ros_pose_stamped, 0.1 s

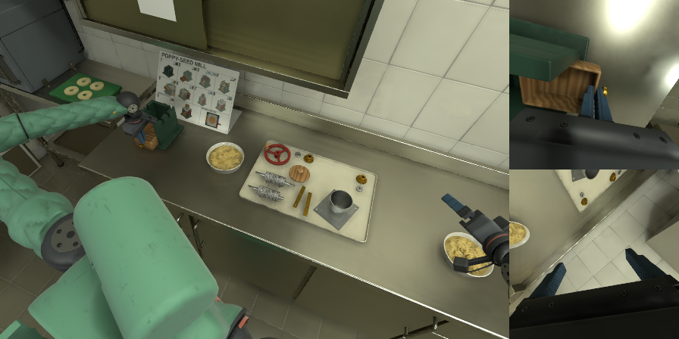R 604 -491 415, 80 34 -50, -6 87 49, 110. L 560 645 69, 1 0 -100, -99 -14 -1, 4. Base. Camera 35 -197 999, 55 28 -79, 51 -86 5
right_pose: {position: {x: 0.6044, y: -0.4908, z: 0.4145}, orientation: {x: 0.086, y: 0.862, z: 0.240, w: 0.439}}
right_gripper: {position: 0.1100}
left_pose: {position: {x: 0.5600, y: 0.6446, z: 0.0689}, orientation: {x: -0.755, y: 0.655, z: -0.003, w: 0.005}}
left_gripper: {position: 0.0042}
base: {forward: 0.0000, left: 0.0000, turn_left: 0.000}

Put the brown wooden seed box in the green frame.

right_pose: {position: {x: 0.6038, y: -0.4909, z: 0.4149}, orientation: {x: 0.086, y: 0.862, z: 0.240, w: 0.439}}
left_pose: {position: {x: 0.5890, y: 0.6486, z: 0.0693}, orientation: {x: -0.755, y: 0.655, z: -0.004, w: 0.008}}
left_gripper: {position: 0.0000}
base: {forward: 0.0001, left: -0.0001, turn_left: 0.000}
